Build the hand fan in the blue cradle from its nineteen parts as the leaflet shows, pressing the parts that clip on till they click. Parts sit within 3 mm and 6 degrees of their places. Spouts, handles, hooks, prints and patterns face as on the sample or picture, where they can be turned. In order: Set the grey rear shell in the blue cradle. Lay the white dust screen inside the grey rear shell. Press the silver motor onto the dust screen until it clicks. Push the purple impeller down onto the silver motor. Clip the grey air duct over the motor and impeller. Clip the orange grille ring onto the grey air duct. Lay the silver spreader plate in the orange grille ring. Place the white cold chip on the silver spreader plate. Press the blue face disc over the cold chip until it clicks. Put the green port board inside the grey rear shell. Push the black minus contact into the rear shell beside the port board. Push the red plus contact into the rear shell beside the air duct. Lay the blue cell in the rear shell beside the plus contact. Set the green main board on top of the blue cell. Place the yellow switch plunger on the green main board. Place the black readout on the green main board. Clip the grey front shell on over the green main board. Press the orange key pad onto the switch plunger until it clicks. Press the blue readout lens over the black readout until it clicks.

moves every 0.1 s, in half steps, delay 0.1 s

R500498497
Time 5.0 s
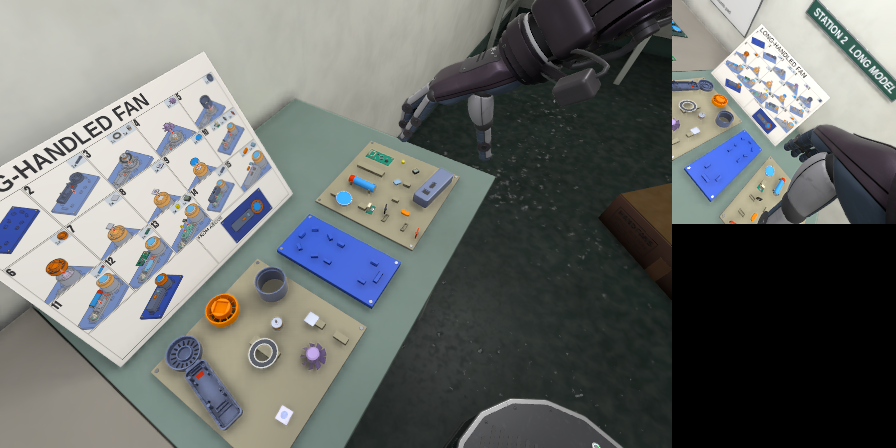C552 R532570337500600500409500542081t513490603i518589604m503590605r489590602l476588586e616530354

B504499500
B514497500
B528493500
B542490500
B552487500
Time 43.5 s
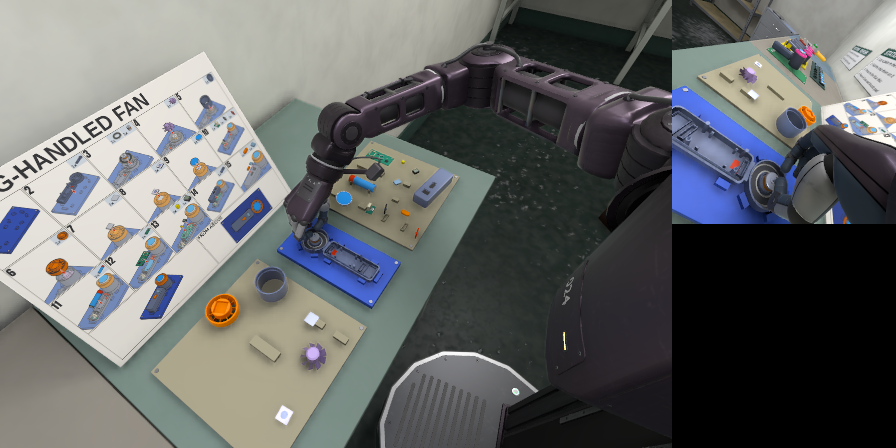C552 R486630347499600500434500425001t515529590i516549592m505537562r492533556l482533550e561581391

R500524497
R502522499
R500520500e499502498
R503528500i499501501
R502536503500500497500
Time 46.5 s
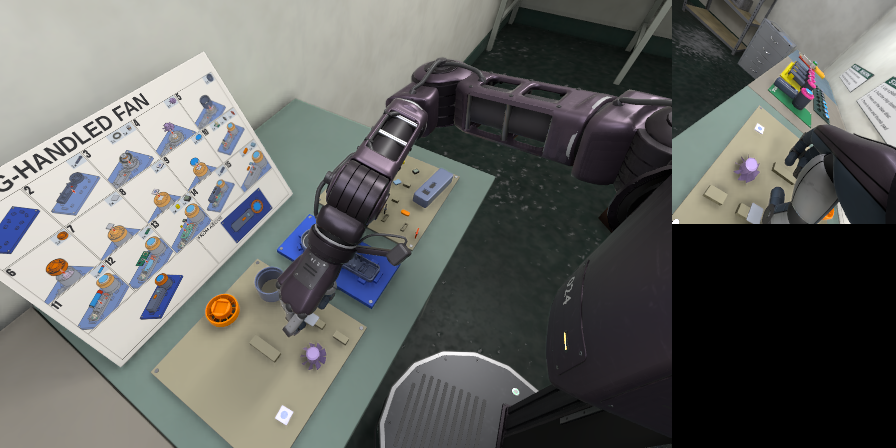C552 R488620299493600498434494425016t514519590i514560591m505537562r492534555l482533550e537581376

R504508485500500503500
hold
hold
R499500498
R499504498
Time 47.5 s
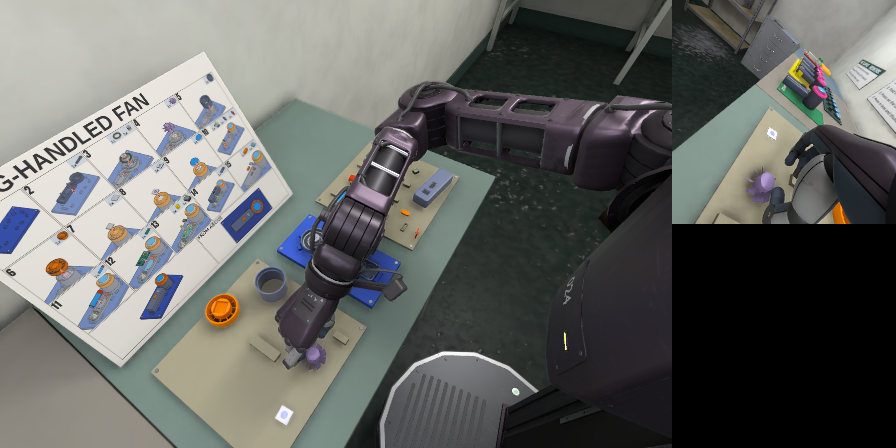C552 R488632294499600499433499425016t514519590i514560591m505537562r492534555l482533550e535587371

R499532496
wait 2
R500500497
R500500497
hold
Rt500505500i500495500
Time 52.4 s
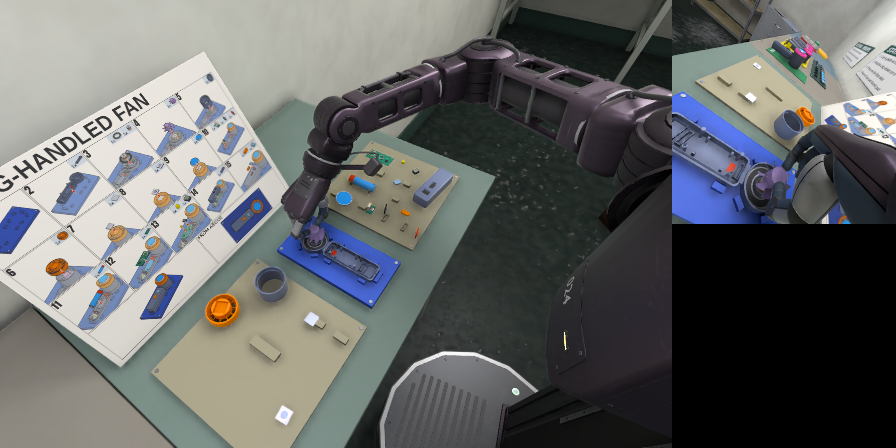C552 R486628347502600501433502425007t514524590i515552592m506537555r491535549l482534545e560578391

Rm500500501r500500501
Rt501503498i501496498
Rt500504498i501495498m500501499r500501499
Rt500503499i501496499l500500499
Rt500501500i500499500m500500499r500500499
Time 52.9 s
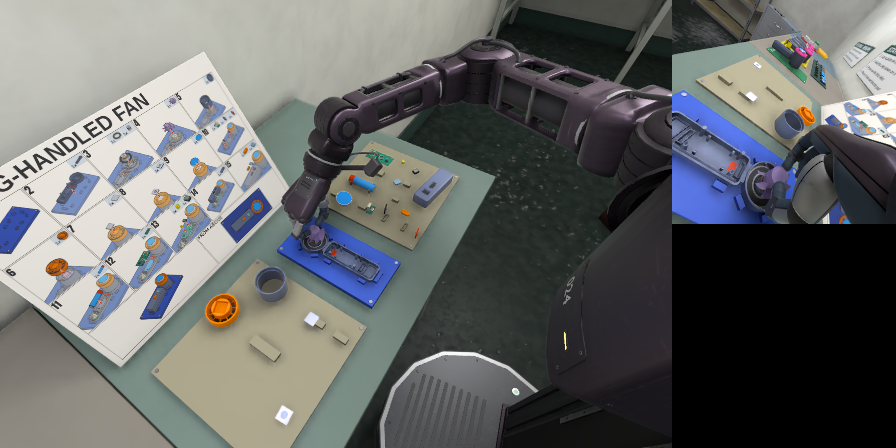C552 R486628347502600501433502425007t514525590i515552592m506538555r491536549l481534545e560578391

Rt500499500i500501500m500499501r500499501l500500501
Rt499496500i499503500l500500501
Rt499494500i499505499
Ri499504500
Rt500499500i499504500m500500503r500500502l501499502
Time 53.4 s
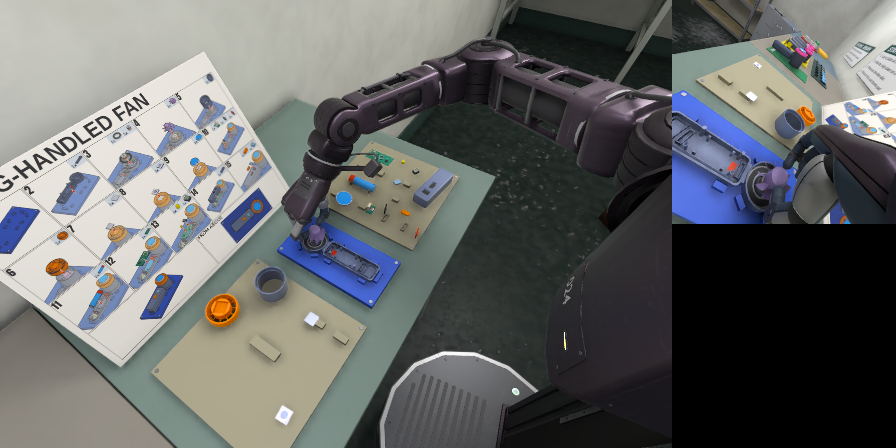C552 R486628347502600501433502425015t514519590i514556591m506537556r491535550l481534545e560578391

Ri500502500m500500504r500499504
R500498497m500500505l501499503
R500488497l500499503
R502478499498500501500t501505500i501495500m500500503r500500502
R502474499498500504500i500495500r500500502l500500502
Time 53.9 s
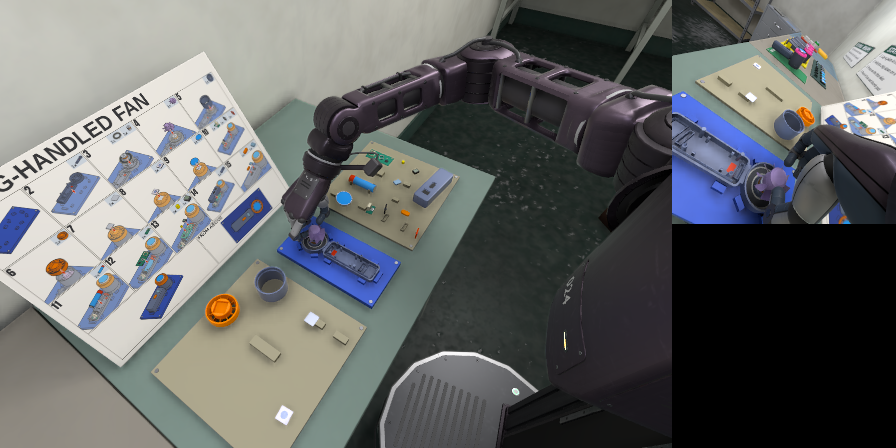C552 R486627347502600501433502425013t514521590i515557591m506536562r492534554l482532549e560577391

R503478498498500504500i500495500
R502486499t500502500i500495500
Rt500502500
Rt500502500
Rt500503500i500497500
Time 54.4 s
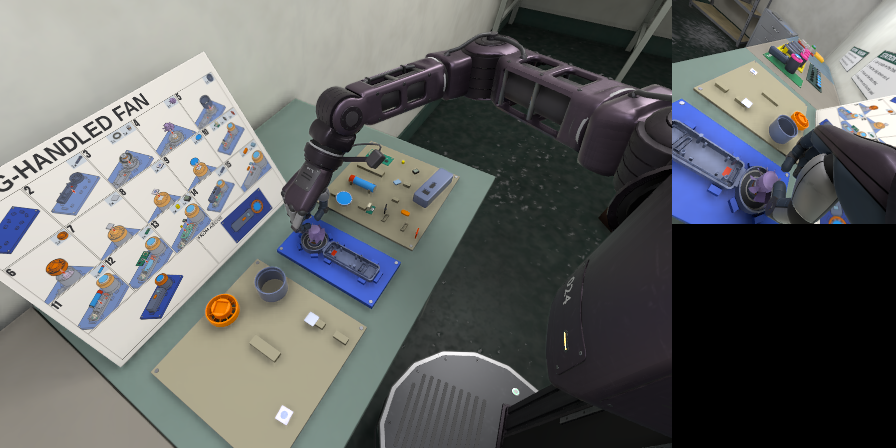C552 R486624347500600500433500425005t514526590i515550592m506536563r492534556l482533550e561577391

Rt500503500
Rt500503500
Rt500499500
Rt501502498i501496498m500500499r500500499l501500499
Rt500502500i500499500r500501500l501500500
Rt500503499i500497499r500500499l500500499
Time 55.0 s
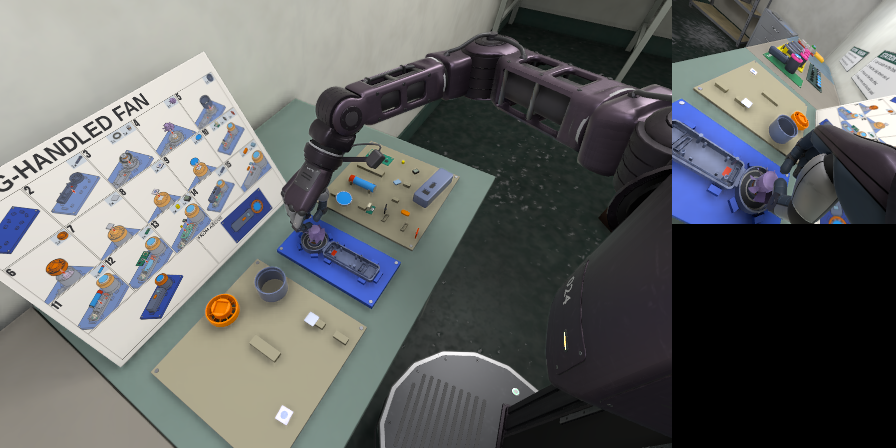C552 R486624347500600500433500425000t515529590i516546591m506536562r492534555l482533550e561577391

Rt500501501i500502501r500500501l500500501
Rm500500501l500500501
Rt500500501l501500500
hold
hold
R500510497
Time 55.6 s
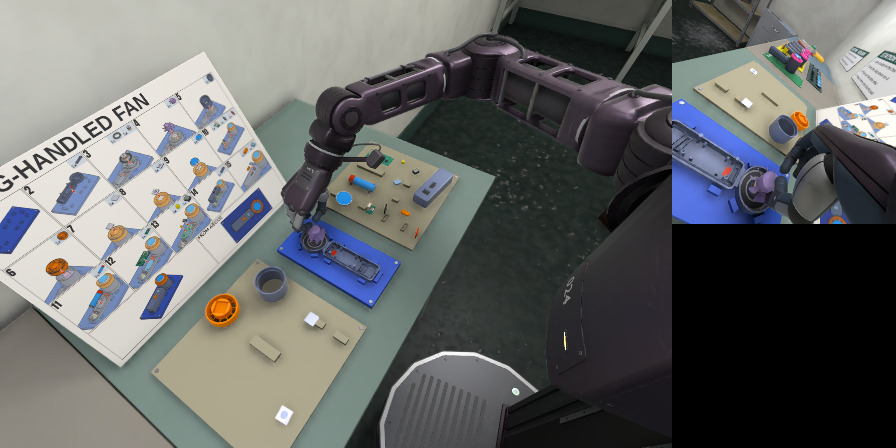C552 R486624347500600500433500425000t515531591i516548592m506536563r492534556l483533550e561577391

R500520497
R500526497
R502524499
R503524500e503504500
R504530502
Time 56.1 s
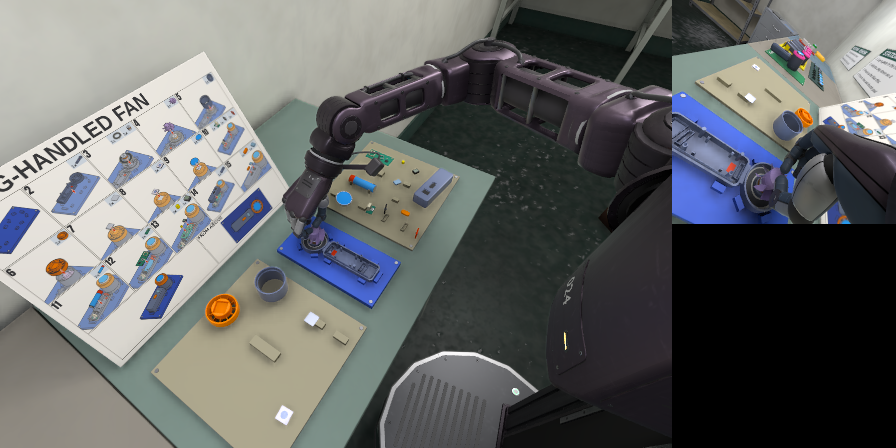C552 R486628347500600500433500425000t515532590i516547591m506536563r492534556l483533550e561579391

R504536502i499501501
R504542502
R504542505t500500501i499500502m500500499r500500499l500500499
R504540505t501502501i500497502m500500497r500500497l500500498
Rt501505500i500495501
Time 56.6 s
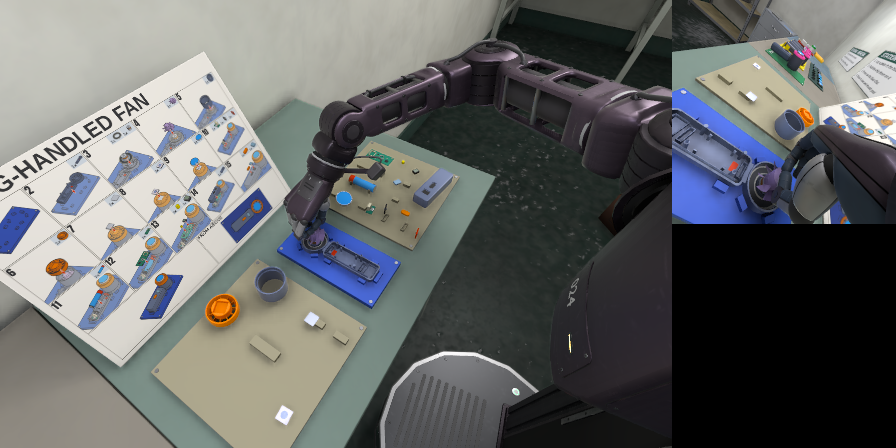C552 R486629347498600500433498425000t514535585i516545586m506536561r492534554l482533549e561579391

Rm500500497r500500497l500500498
Rm500500497l501500498
R504528505r500500498
R502510503m500500497r500500498l500500498
R500494500t501503501i500496502m500500499
R500480500t501499502i500500503m500500502r500500501l500500501
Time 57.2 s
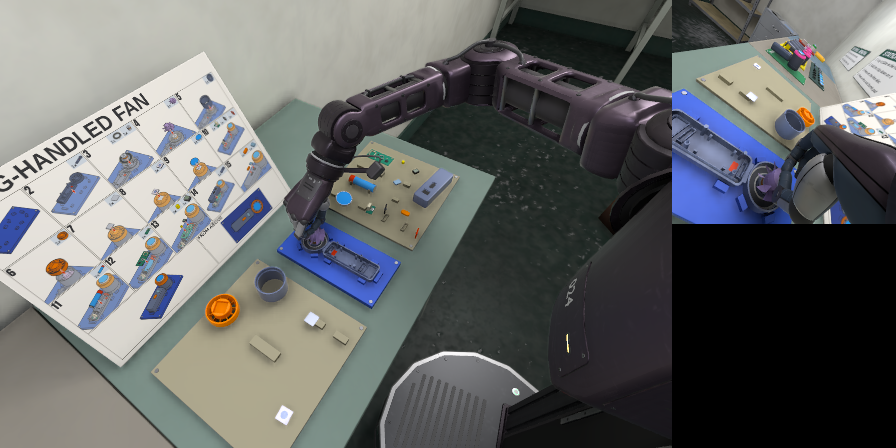C552 R486629347500600500433500425000t514535587i516544588m506536556r492534551l482533546e561579391

R500470497t500495503i499504503m500499503r500501503
R499462496t500494503i499506503m500499503r500500503l500501503
R501468494t500495502m499501504r500501503l500500503
Rm499500502r500500502l500500502
Rm500500502
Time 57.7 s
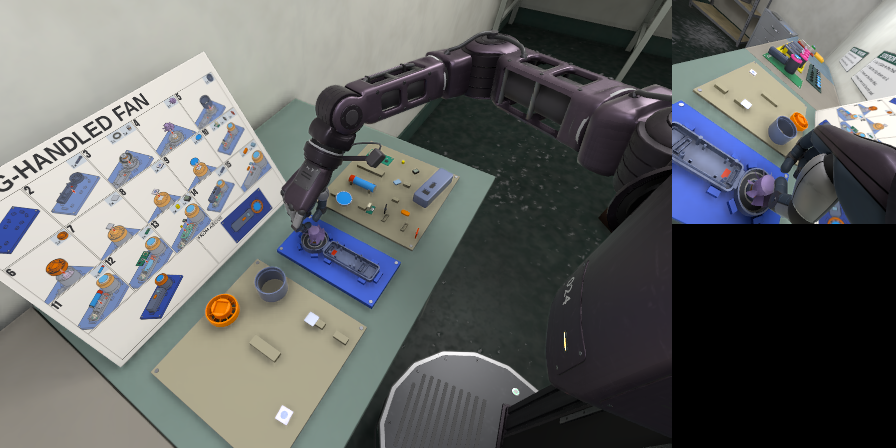C552 R486622347500600500433500425001t515529590i515550592m505536561r492534555l482533549e561576391

Rm500500501l500500501
Rm500501501
hold
Rt500497504i499503504m500500504
Rt500488511i499515512m499503518
Rt499473514i501528513m498521536
Rt498467508i503532507m499542537
